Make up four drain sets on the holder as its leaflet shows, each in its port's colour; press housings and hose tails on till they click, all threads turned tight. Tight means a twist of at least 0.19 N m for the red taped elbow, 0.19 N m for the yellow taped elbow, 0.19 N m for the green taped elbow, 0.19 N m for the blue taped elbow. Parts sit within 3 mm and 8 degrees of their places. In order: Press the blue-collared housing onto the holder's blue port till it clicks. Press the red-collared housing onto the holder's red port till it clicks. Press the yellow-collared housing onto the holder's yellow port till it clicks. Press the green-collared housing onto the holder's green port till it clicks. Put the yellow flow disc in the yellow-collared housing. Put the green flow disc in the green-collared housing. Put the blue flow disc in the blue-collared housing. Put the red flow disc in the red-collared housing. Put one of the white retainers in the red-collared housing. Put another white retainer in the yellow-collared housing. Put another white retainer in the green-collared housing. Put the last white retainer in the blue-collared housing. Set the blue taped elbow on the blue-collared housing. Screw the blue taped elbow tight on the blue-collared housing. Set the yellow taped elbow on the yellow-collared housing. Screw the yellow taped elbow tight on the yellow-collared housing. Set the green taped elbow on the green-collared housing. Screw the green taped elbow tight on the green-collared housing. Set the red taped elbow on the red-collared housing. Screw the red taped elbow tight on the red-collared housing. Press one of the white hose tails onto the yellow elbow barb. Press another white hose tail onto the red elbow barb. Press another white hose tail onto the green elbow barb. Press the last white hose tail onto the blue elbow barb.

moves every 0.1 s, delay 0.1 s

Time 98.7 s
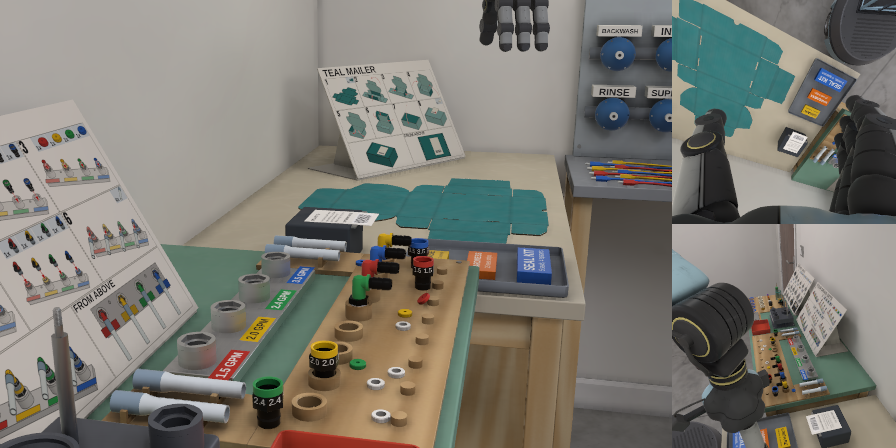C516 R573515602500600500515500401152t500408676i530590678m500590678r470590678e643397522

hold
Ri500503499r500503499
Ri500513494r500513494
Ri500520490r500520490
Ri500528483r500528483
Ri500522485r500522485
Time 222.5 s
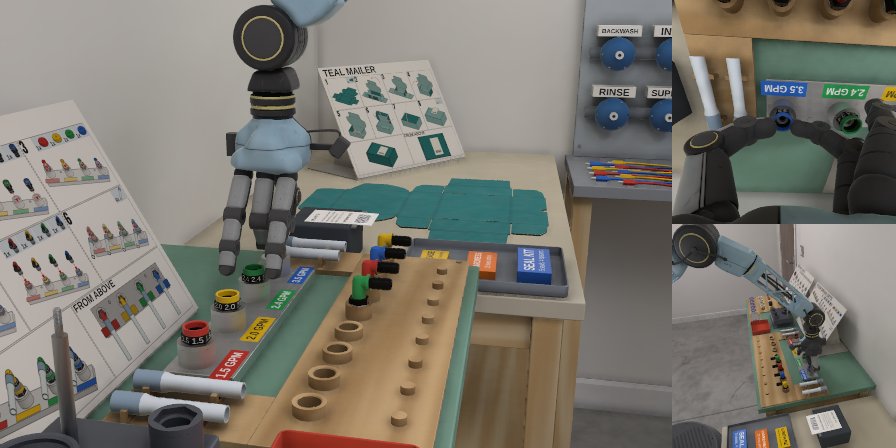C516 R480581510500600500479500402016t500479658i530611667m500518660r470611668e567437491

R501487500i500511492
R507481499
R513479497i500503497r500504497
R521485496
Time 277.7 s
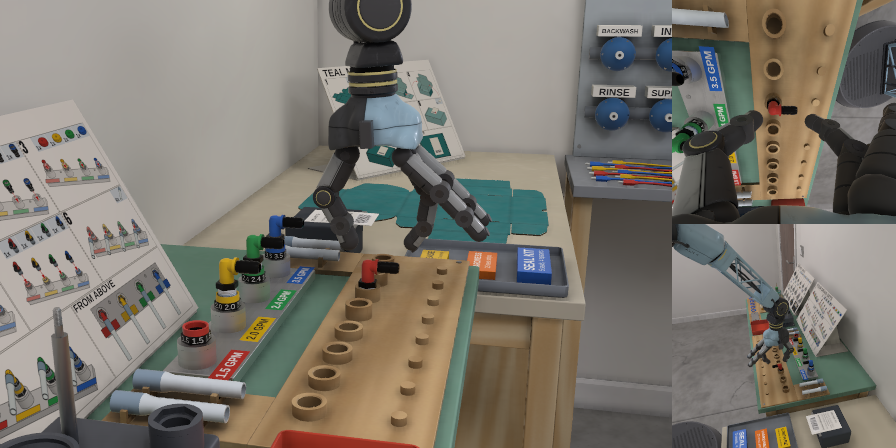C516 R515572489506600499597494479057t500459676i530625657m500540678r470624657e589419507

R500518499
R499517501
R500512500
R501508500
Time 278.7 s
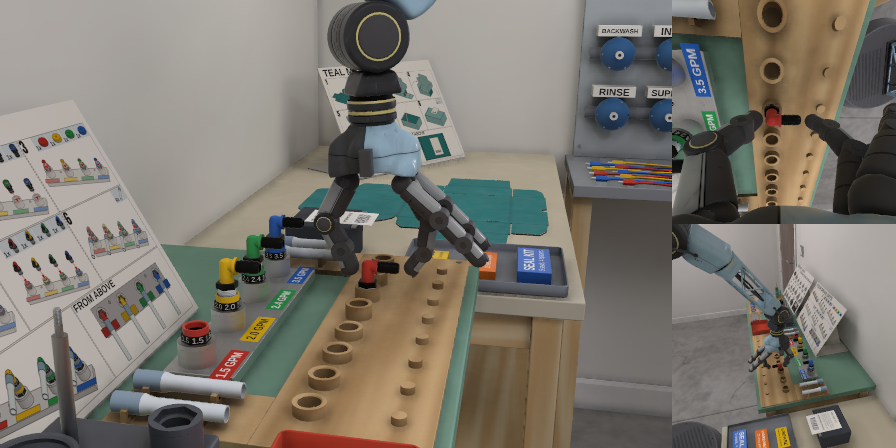C516 R515580489507600498597493479057t500459676i530625657m500539678r470624657e585424508

Rt500505500m500495500
Rt500505500m500495500
Rt500505500m500495500
Rt500501500m500498500
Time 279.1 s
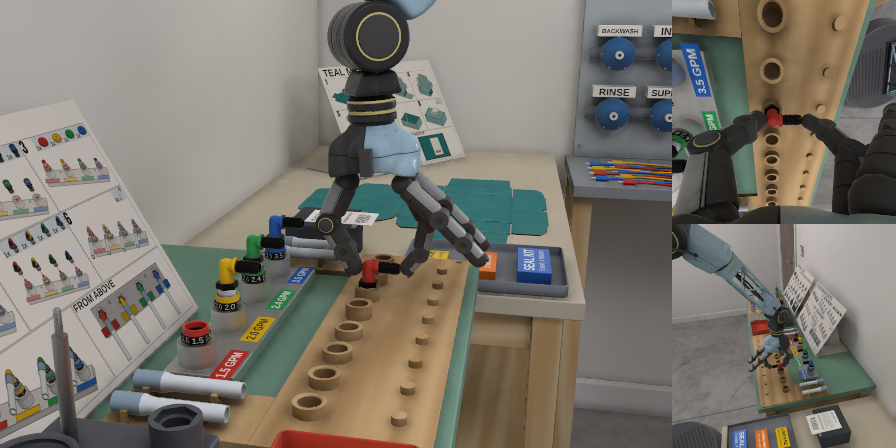C516 R515580489507600498597493479047t500464676i530625657m500534678r470624657e585424508

Rt500505499i500497502m500492498r500497502
Rt500509498i500493506m500485496r500493506
Rt500512496i500493506m500481494r500493506
R500499500i500492506m500483495r500492506
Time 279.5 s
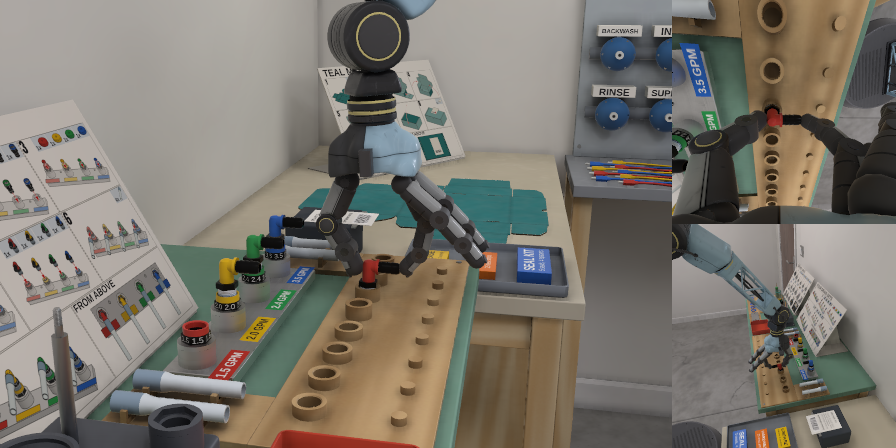C516 R515580489507600498597493479044t500465676i530622659m500532678r470622659e585424508

R500492500t500513497i500492506m500482495r500492506
R500484500i500492506r500492506
R500475500i500492505r500492505
R500468500i500492505r500492505
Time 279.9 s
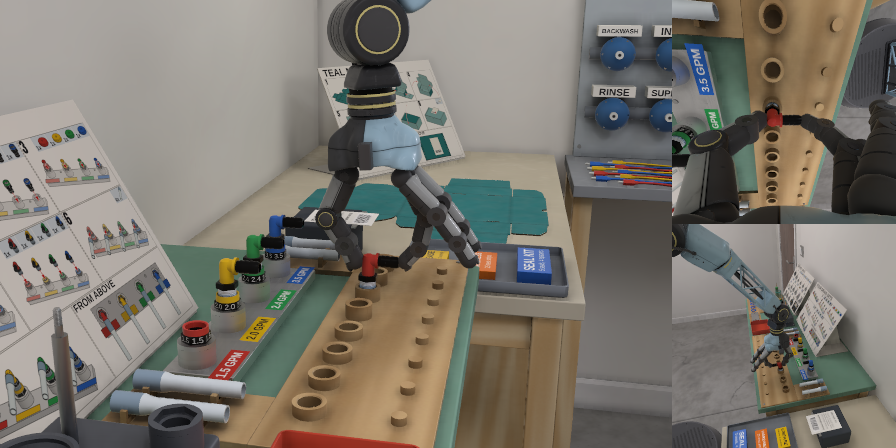C516 R515576489507600498597493479043t500466676i530611667m500532678r470611668e588421508

R498459498i500492505r500492505
R495454494i500492505r500492505
R484460483i500492504r500493504
R473470472
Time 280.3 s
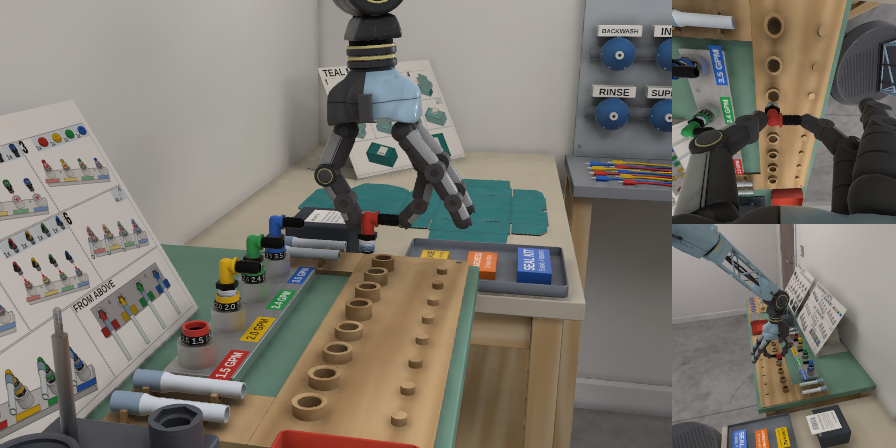C516 R514561488506600498597494479043t500466676i530603673m500532678r470603673e593414506

R464484463
R461493460i500497501r500498500
R461499460
R461500460r500498501
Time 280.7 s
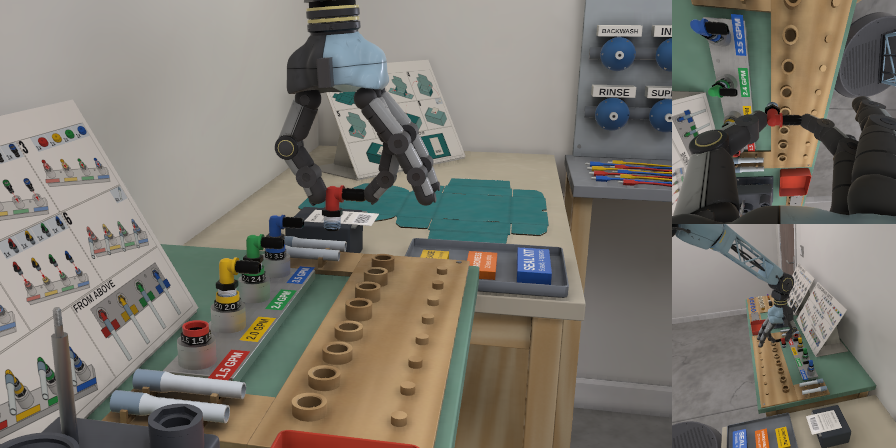C516 R501553474507600498597493479043t500466676i530597675m500532678r470598675e587415499

R461501460
R461500460
R461501460
R462503460
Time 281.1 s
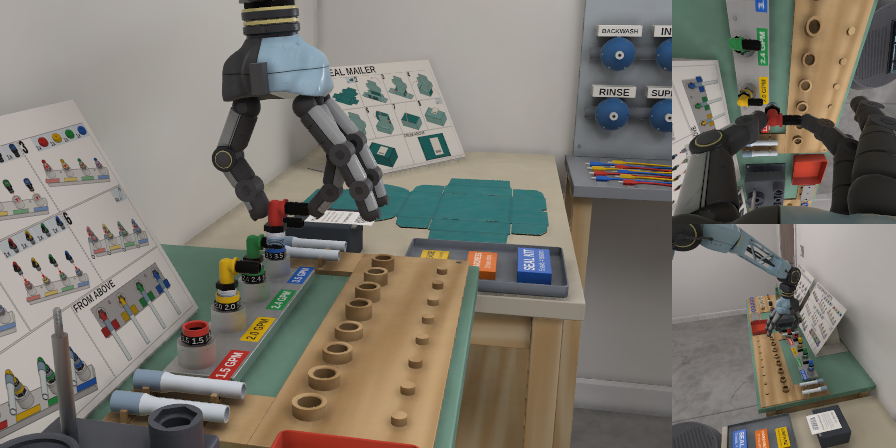C516 R484553456508600498597492478043t500466676i530595676m500532678r470596676e572427487

R465511463
R469519468
R478525478
R488526488
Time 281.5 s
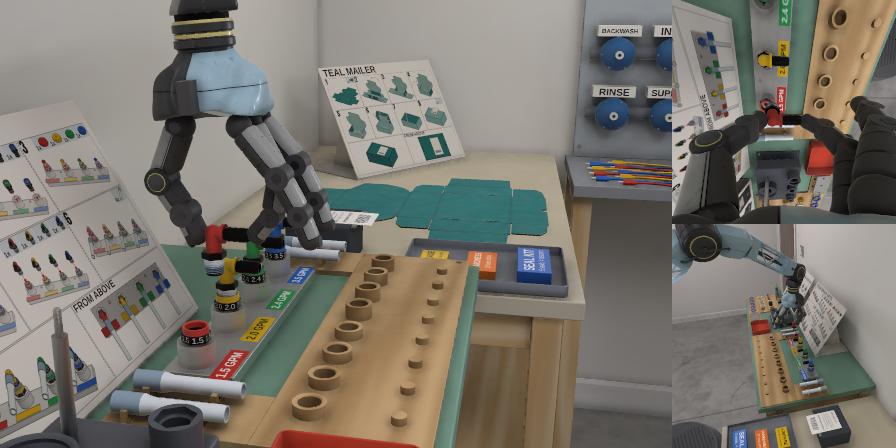C516 R471557443508600498597492479043t500466676i530595676m500532678r470596676e564436479

R495521496
R499513499
R500506500
hold
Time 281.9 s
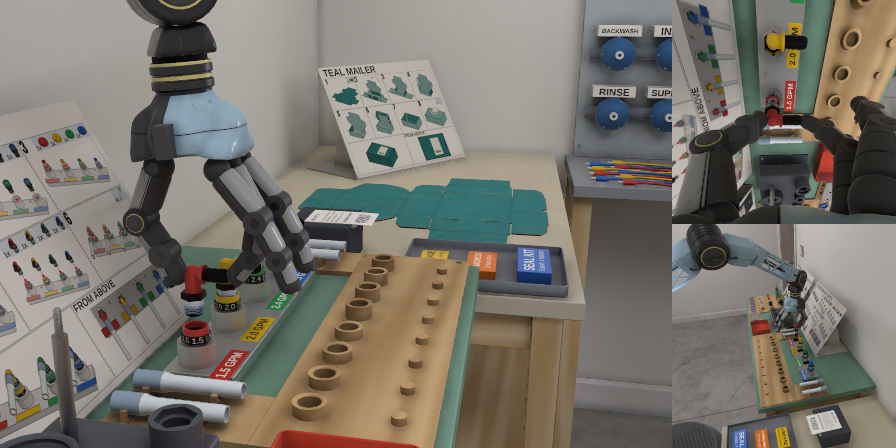C516 R468566439507600498597493479043t500466676i530595676m500532678r470596676e559443476

R500500500
hold
hold
hold
R500503500500499499500
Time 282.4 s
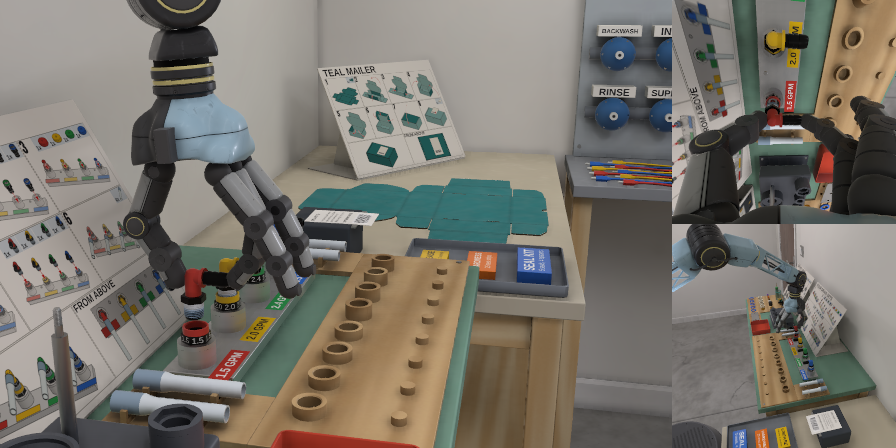C516 R468566439507600498597493479043t500466676i530595676m500532678r470596676e559443476

R500506500500499498500
R500508499501499498500
R500508500
R500506500
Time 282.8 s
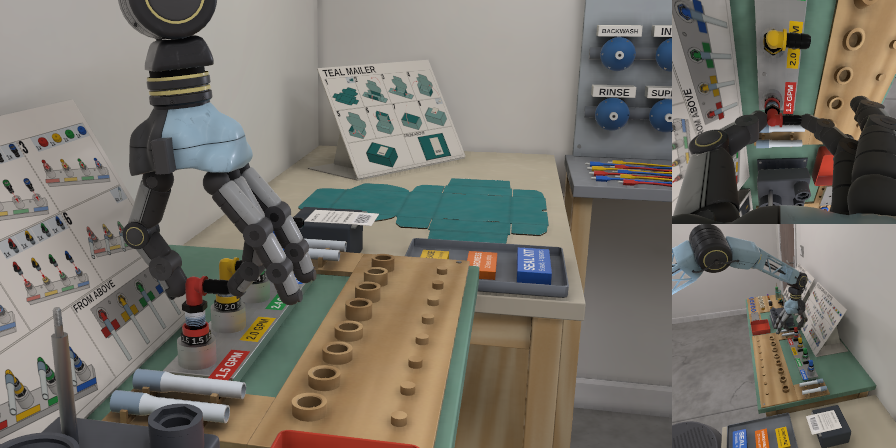C516 R468568439509600499598491480043t500466676i530595676m500532678r470596676e558445476

R500504500
R500502500
hold
R500501499500502500500
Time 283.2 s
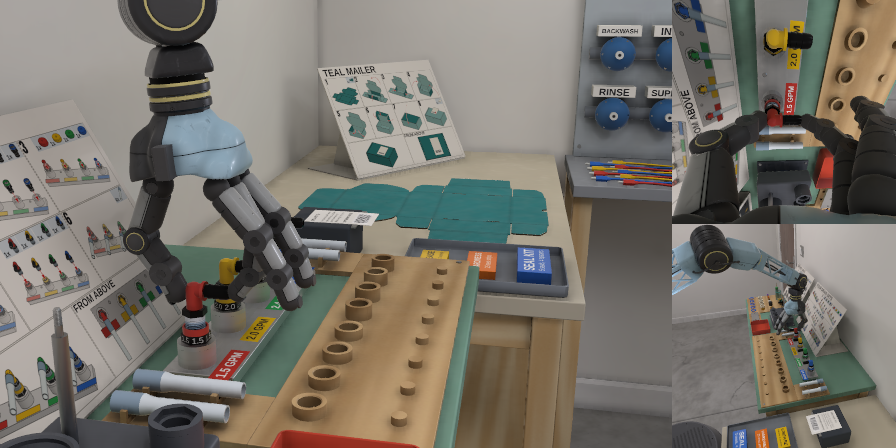C516 R468570439509600499598491480043t500466676i530595676m500532678r470596676e558446475

R500501499500504499500
R500501499500507499500
R500502498500510500500
R500501498500513500500
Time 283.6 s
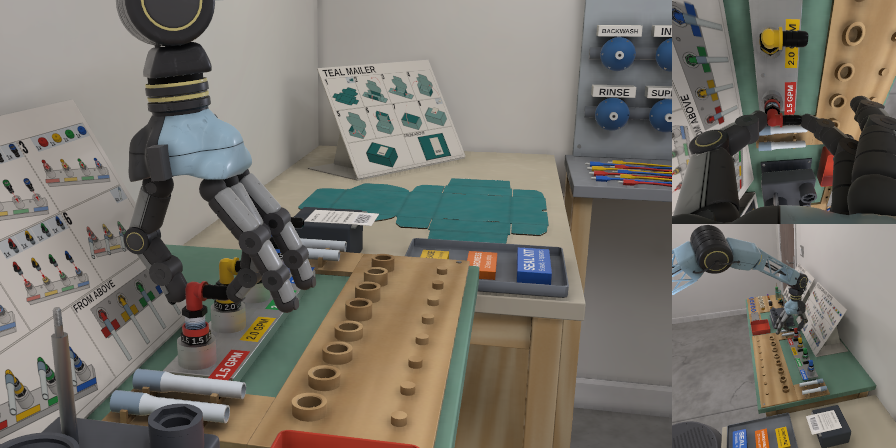C516 R468570439509600499596491473043t500466676i530595676m500532678r470596676e558446475

R499501498500515500500
R499501498500516500500
R499500498500515500500
R499500498500512500500
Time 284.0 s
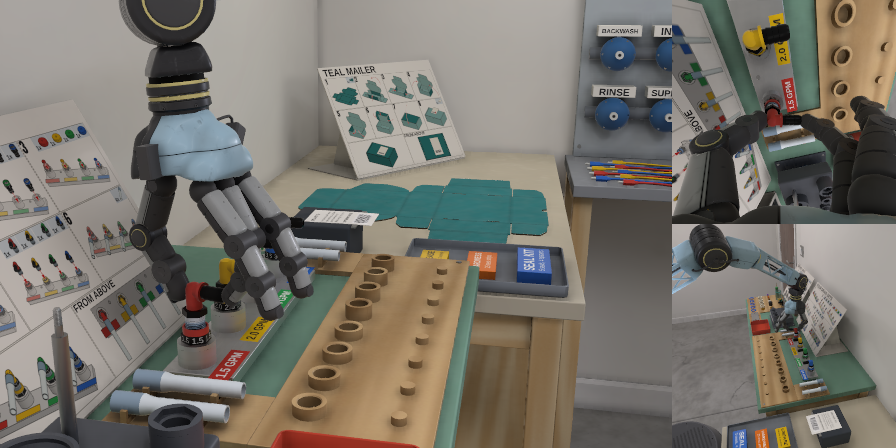C516 R467570438508600497587491451043t500466676i530595676m500532678r470596676e558445473

R499500499499508500500
R500500499499504500500
hold
hold
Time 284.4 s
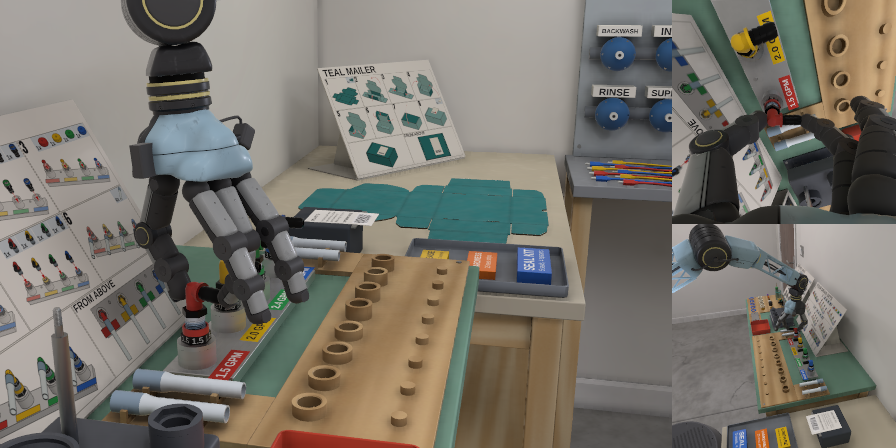C516 R467570438508600495583491445043t500466676i530595676m500532678r470596676e558444473

Rt500509498m500486497
Rt500503499m500495499
Rt500499500m500501500
hold
Rt500499500m500501500
R500500500
Rt500497500m500503500
Rt500494500i500510495m500506500r500510495
Rt500494500i500519489m500505500r500517490
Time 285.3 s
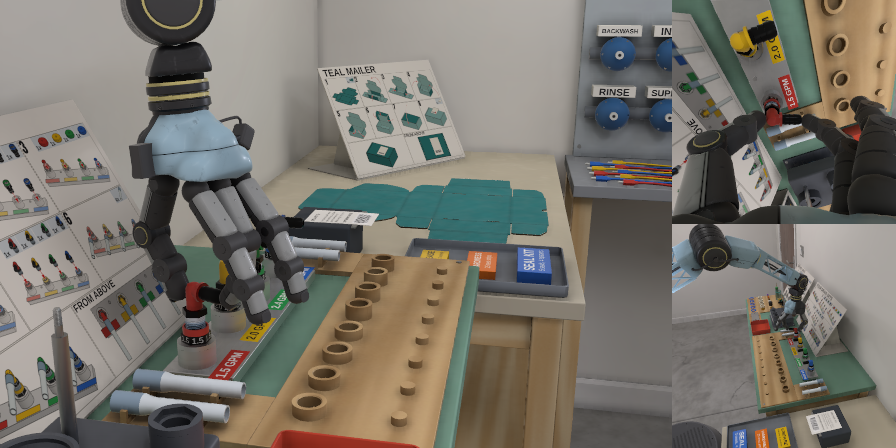C516 R467570438508600495583491445049t500463676i530595676m500535678r470596676e558444473

Rt500496500i500520488r500517490
Rt500499500i500518488r500515490
Ri500511492r500513490
Ri500508494
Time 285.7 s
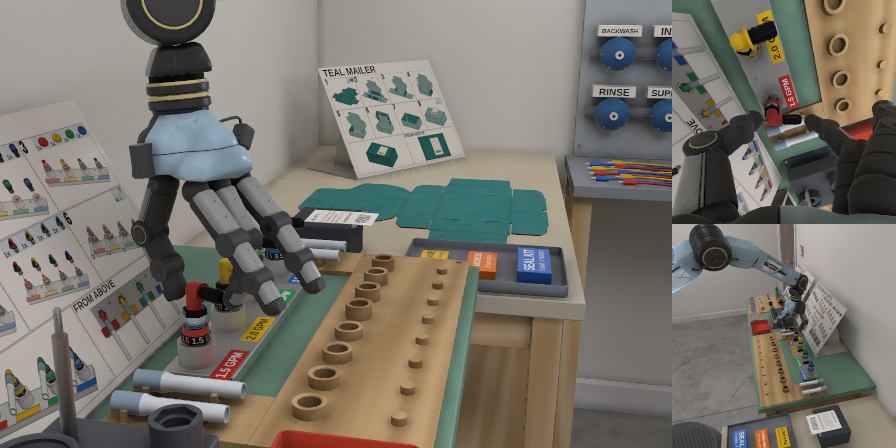C516 R467570438508600495583491445057t500458676i530618662m500539678r470616664e558444473

R503499503500499500500r500505495
R507499507500497500500i500503497r500505496
R512499510500495500500
R516499511500493501500
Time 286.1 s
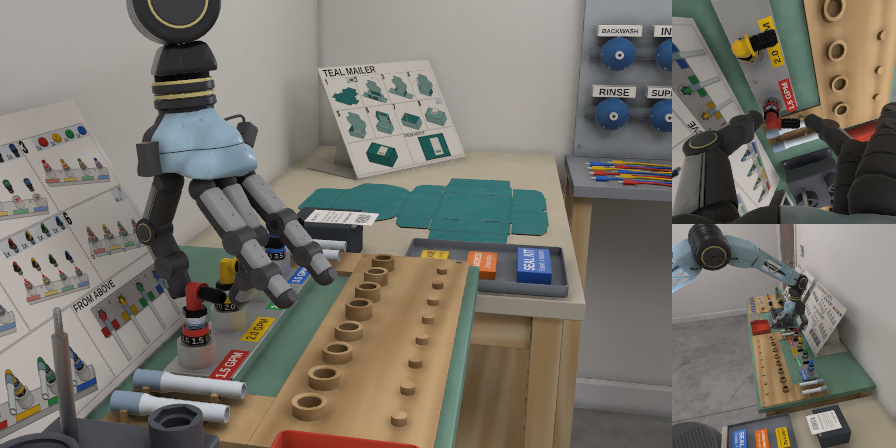C516 R469569440508600495584491447057t500458676i530624658m500539678r470620661e559443474

R521498508501492501500r500504496
R525497503501492501500
R525499492500492500500r500503497
R520500484500492500500r500503497
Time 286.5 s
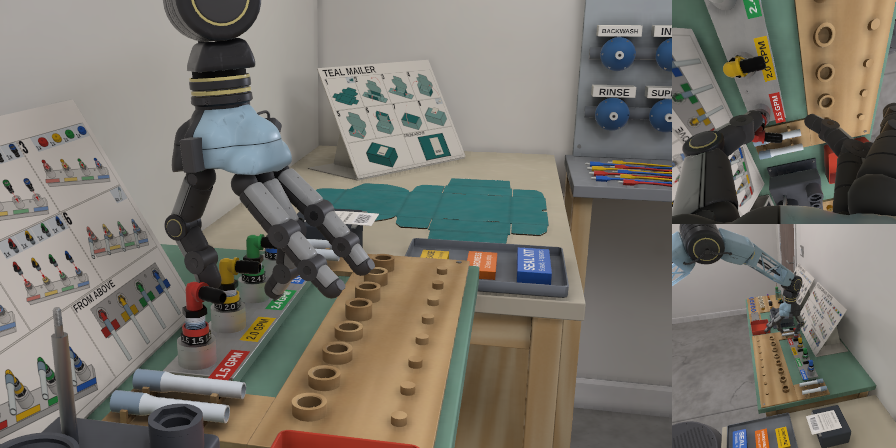C516 R478569442507600497590492457057t500458676i530624657m500539678r470621660e563437478

R510500478500491500500
R500500475500491500500
R490500477500491500500
R482501482500492500500r500503497
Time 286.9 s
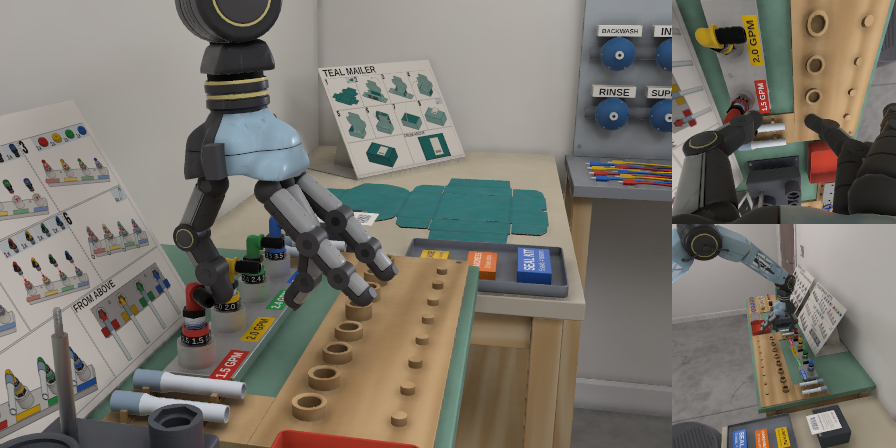C516 R481569433507600498594493468057t500459676i530625657m500539678r470621660e564434476

R476500491500492501500
R474501499500493501500
R474501510t500499500r500503497
R477501517
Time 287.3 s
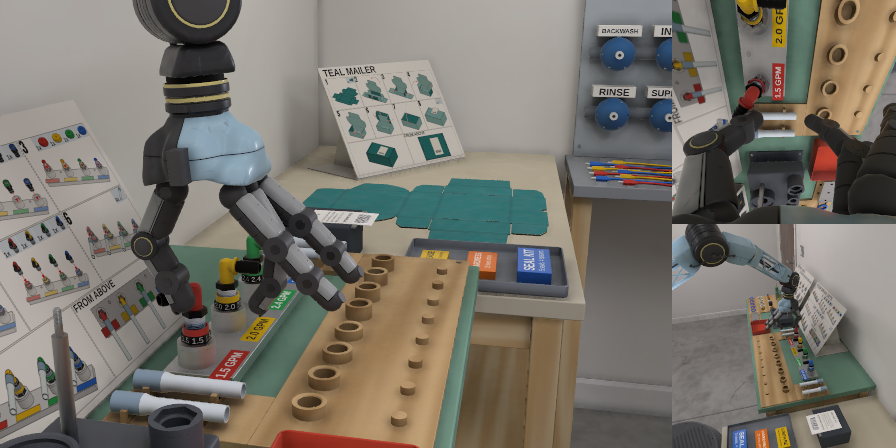C516 R471569430507600499597493478056t500459676i530625657m500539678r470620661e559441472

R485500524r500503497
R494500527t500498500r500503497
R505500528r500503497
R513500525500500500500r500503497
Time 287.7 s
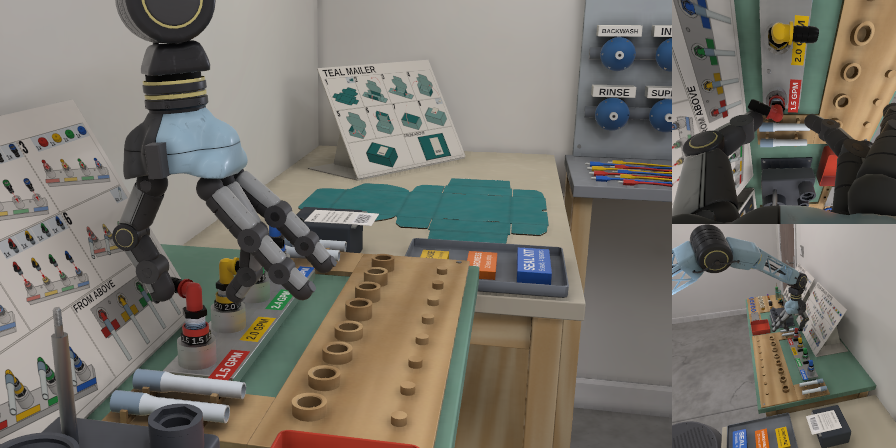C516 R466569440506600499597493478057t500458676i530625657m500539678r470617663e558446475

R521500518
R526500510
R529500499t500501500
R527499490r500506495
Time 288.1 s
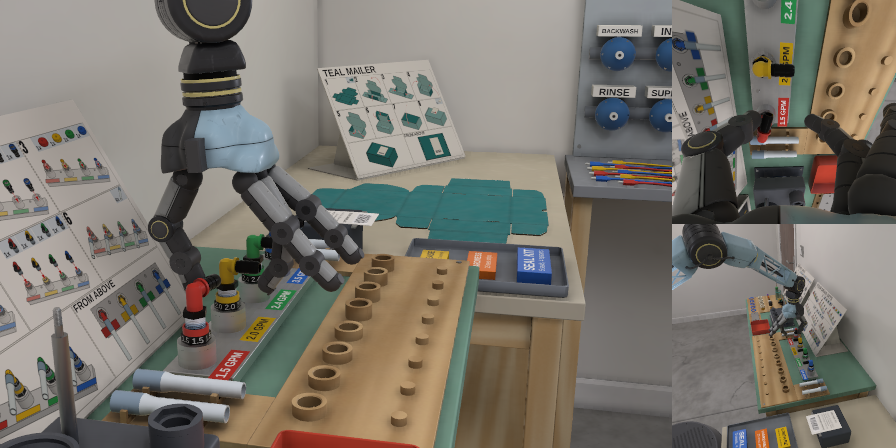C516 R475569446506600499597494478059t500457676i530625657m500539678r470615665e562440481

R520500481t500502500
R513500475
R502500472t500502500r500505496
R494500472t500502500r500505496
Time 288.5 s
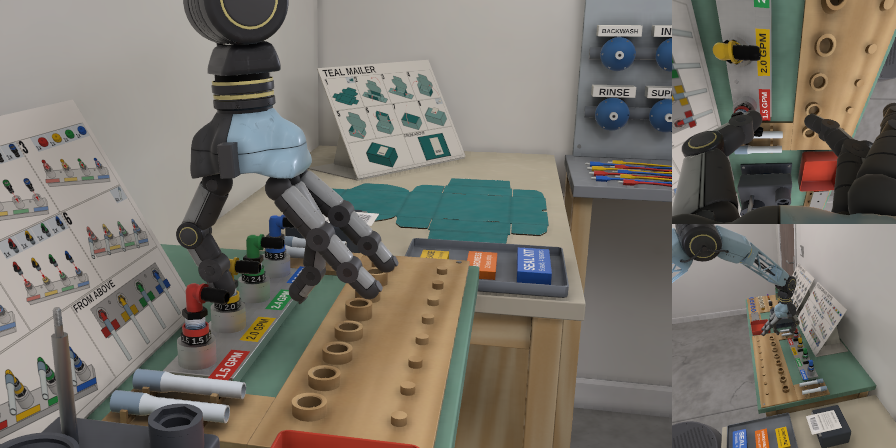C516 R482569438506600499597494478058t500458676i530625657m500539678r470618663e565434479

R484501477r500505496
R477501484r500504496
R473501494
R472500503
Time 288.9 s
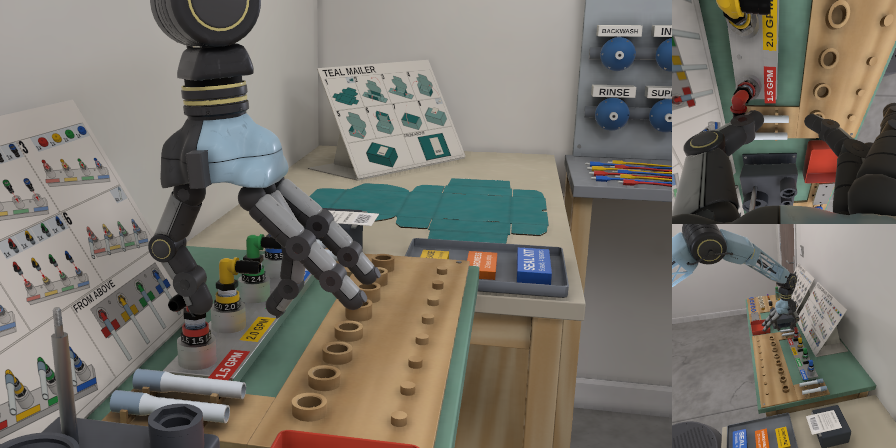C516 R475569430507600499597493478056t500460676i530625657m500539678r470623659e561438473

R476500514t500499500
R481500521t500498500
R490501526
R499500528
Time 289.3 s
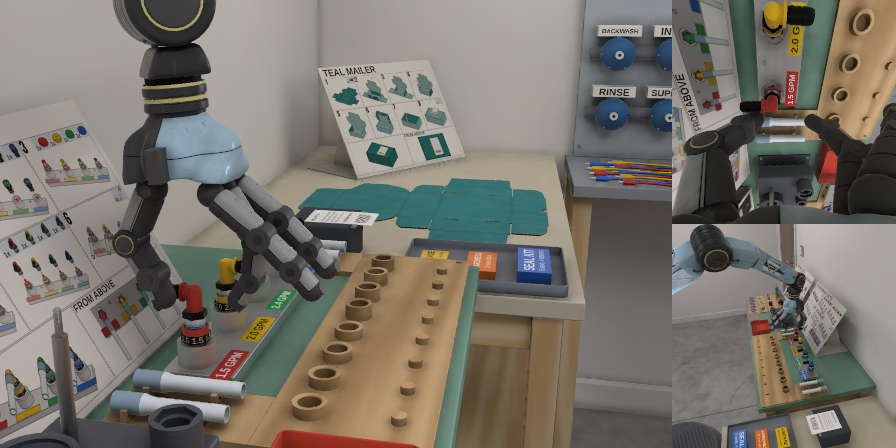C516 R466570436507600498597493479056t500460676i530625657m500539678r470624657e557446473

R511500527
R519500522t500499500
R525500513e513483517
R528500503
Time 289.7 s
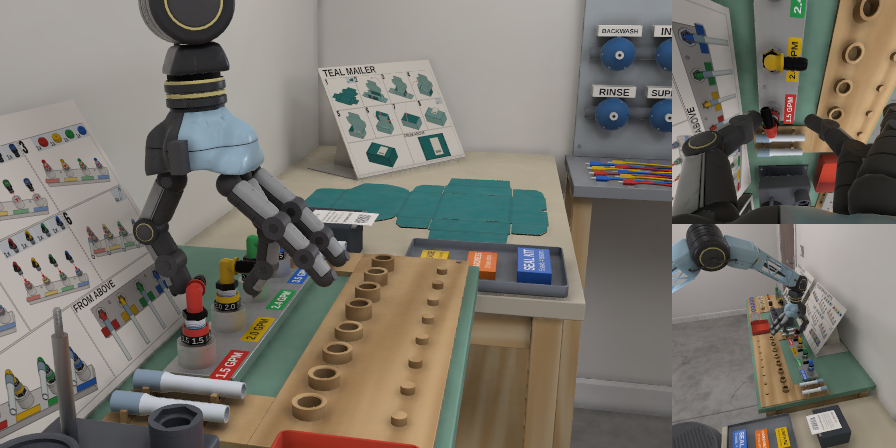C516 R471570446506600499597493479058t500458676i530625657m500539678r470624657e560443479

R527499493
R523499484
R516500477t500501500
R508501473
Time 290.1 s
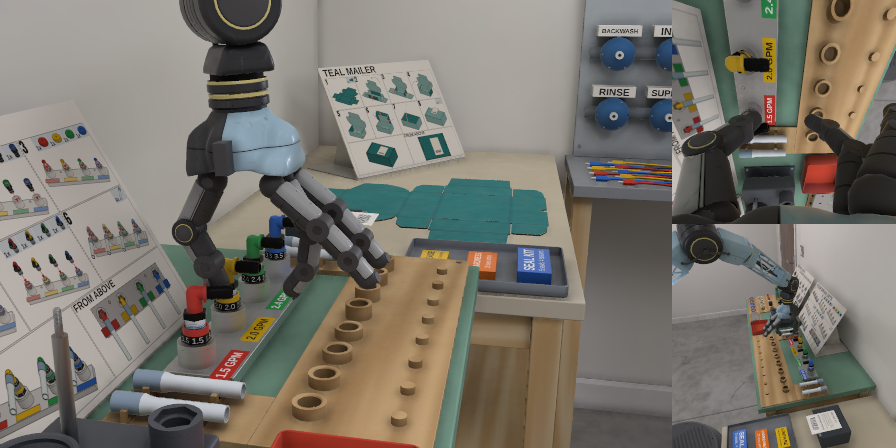C516 R481570442506600499597494478059t500457676i530625657m500539678r470624657e565436481

R497500472t500502500
R488500474
R479500481
R474501489
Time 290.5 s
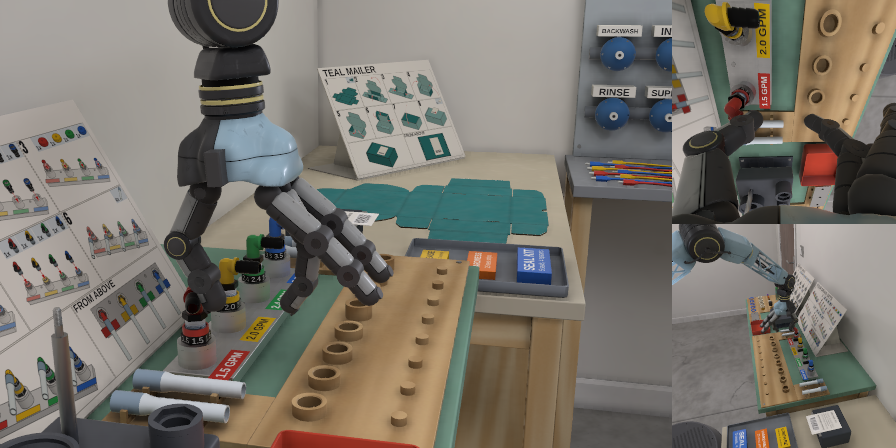C516 R479570432507600499597493478056t500459676i530625657m500539678r470624657e563436476

R472500500
R474501509t500499500
R479500519
R486501525
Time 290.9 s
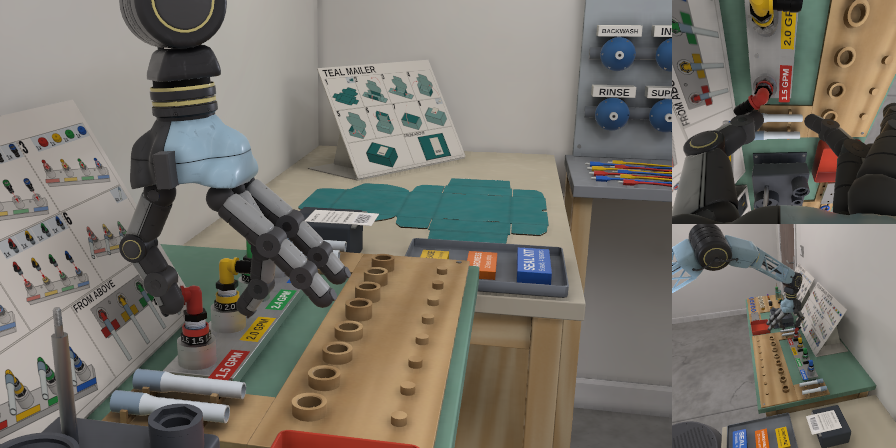C516 R468570432507600499597493479056t500460676i530625657m500539678r470624657e558444472

R496500528t500498500
R505500528
R515500523
R522500518
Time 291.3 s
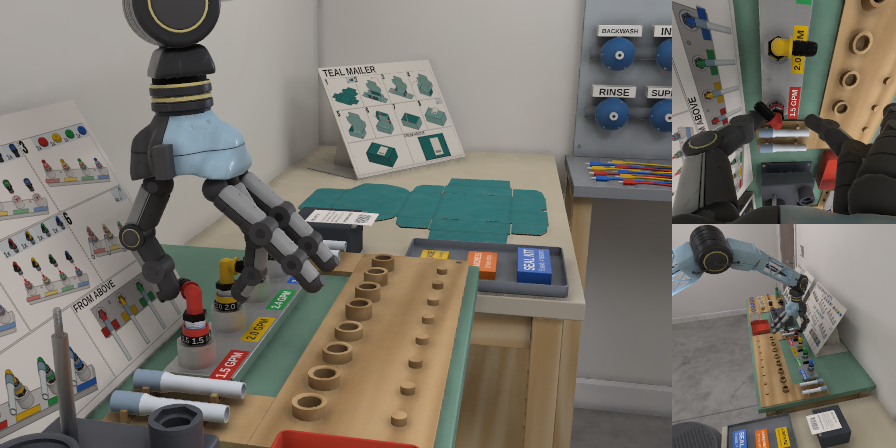C516 R467570443507600498597493479057t500458676i530625657m500539678r470624657e558446477

R527500507
R528500499
R524499491
R518500488t500501500
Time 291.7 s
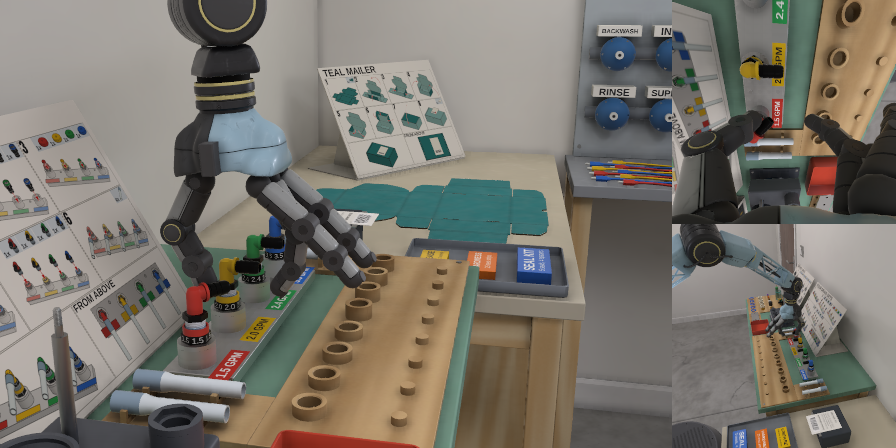C516 R478570445506600499597494478059t500457676i530625657m500539678r470624657e563438482

R511500487
R507501488t500502500
R504500488t500504500
R503500488t500506500
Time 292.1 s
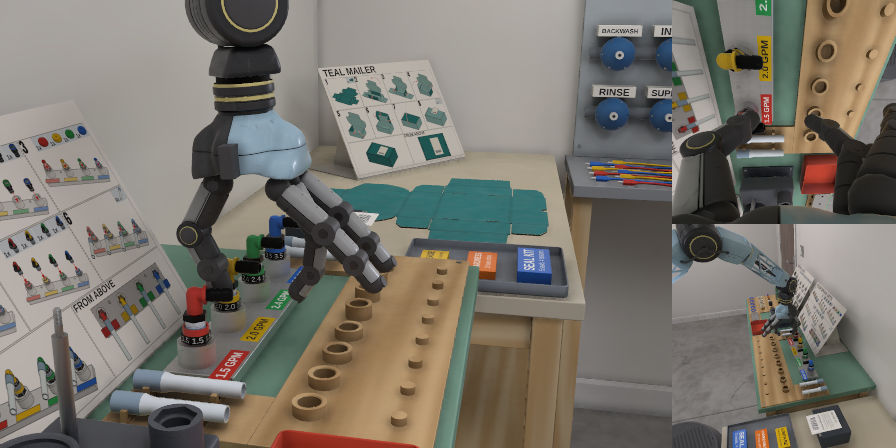C516 R482570442506600499597494477062t500454676i530625657m500539678r470624657e565434481

R502501488t500507499
R502501488t500509499
hold
Rt500510499
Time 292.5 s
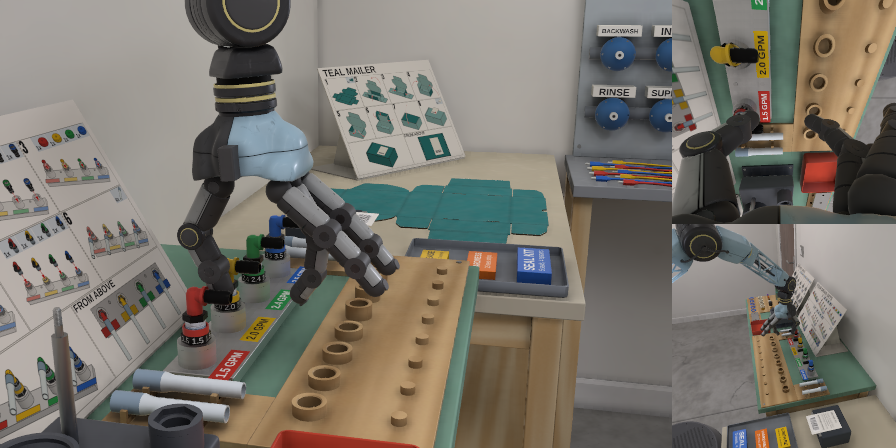C516 R482570440506600499597494476062t500454676i530625657m500539678r470624657e565434479

Rt500511499
Rt500512499
Rt500513498
R500500497t500513498
R499500501t500513498
R499500504t500512498
